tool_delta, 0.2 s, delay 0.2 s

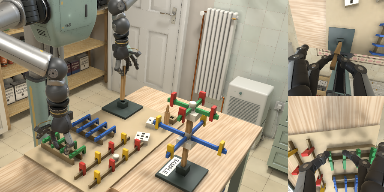R -261 710 922, 0 100 0, -80 0 60, 33, tips 0 -26 145, 23 103 129, 0 24 147, -23 103 129. L -62 582 1352, 7 99 12, -56 14 -82, 2, tips 0 10 143, 23 -78 145, 0 -10 146, -23 -84 143. Base. Camera 795, 3 46 89, 100 -6 0

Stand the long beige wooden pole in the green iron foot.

R501500501500500500501t500499500i500500499m500501500r500500499 L500502505504500500498t500464473i500500500m500554442r500495496 B500500500
